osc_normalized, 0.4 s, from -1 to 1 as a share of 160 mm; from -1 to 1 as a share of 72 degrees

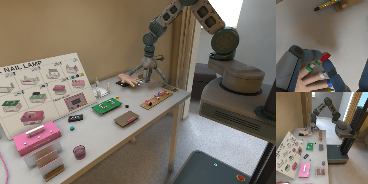R 571 -20 58, 6 2 -100, -31 95 0, 8, tips 0 -14 156, 125 0 137, 0 13 155, -126 0 136. Base. Camera -12 731 468, 59 -66 -46, -75 -66 -3

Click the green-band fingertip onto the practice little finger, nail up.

[0.020, 0.008, -0.001, 0.000, 0.000, 0.000, 1.00, 0.000, 0.000, 0.000, 0.000, 0.000, 0.000, 0.000, 0.000, 0.000, 0.000, 0.000, 0.000, 0.000, 0.000, 0.000]
